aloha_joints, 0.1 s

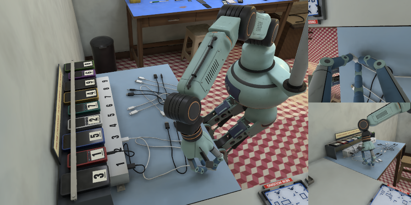R joints -40 52 55 13 73 63, 403 466 31, -32 16 -93, 83 -43 -36, 12, tips 0 -27 145, 7 0 145, -7 0 145. Torso joints 203. Base. Camera 659 833 672, -18 -73 -66, -97 24 0
[-0.701, 0.911, 0.967, 0.228, 1.278, 1.098, 0.08, 0.000, -0.027, 0.145, 0.007, 0.000, 0.145, -0.007, 0.000, 0.145, 0.203, 0.000, 0.000, 0.000]

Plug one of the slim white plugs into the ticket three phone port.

[-0.646, 0.987, 0.845, 0.370, 1.412, 1.022, 0.11, 0.000, -0.013, 0.139, -0.014, -0.008, 0.131, 0.014, -0.008, 0.131, 0.203, 0.000, 0.000, 0.000]
